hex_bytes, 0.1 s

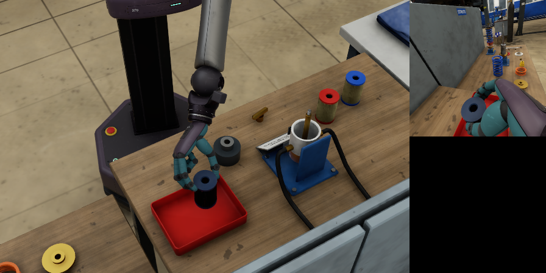R -26 1095 777, 38 68 -62, -85 0 -52, 47, tips 15 14 124, 23 77 126, 7 76 125, -10 43 56, -22 42 50. Camera 1238, -2 77 64, 100 2 0

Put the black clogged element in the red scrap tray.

7B98138417F37FD80BA9C800800800800800800800800800800800800800800800
